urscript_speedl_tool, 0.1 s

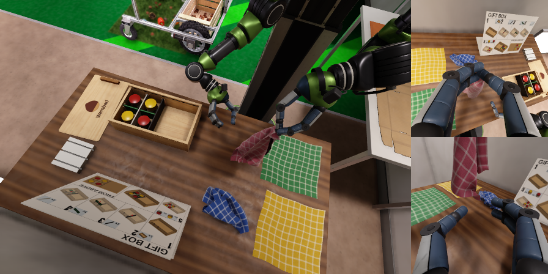R 126 635 356, 28 21 -94, -92 -22 -33, 42, tips 0 -30 145, 12 29 146, -12 29 146. L 218 397 210, -50 71 -50, -81 -18 55, 0, tips 0 3 144, 12 -1 147, -12 -6 146. Base. Camera 813, 6 91 41, 100 -7 0

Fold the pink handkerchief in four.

speedl(in_tool([0.000, 0.000, 0.000, 0.00, 0.00, 0.00]), a=5) # right
rq_move(168) # right
set_thumb([0.000, 0.000, 0.000]) # right
set_index([0.000, 0.000, 0.000]) # right
set_middle([0.000, 0.000, 0.000]) # right
speedl(in_tool([0.000, 0.000, 0.000, 0.00, 0.00, 0.00]), a=5) # left
rq_move(255) # left
set_thumb([0.000, 0.000, 0.000]) # left
set_index([0.000, 0.000, 0.000]) # left
set_middle([0.000, 0.000, 0.000]) # left
set_base([0.000, 0.000, 0.00])
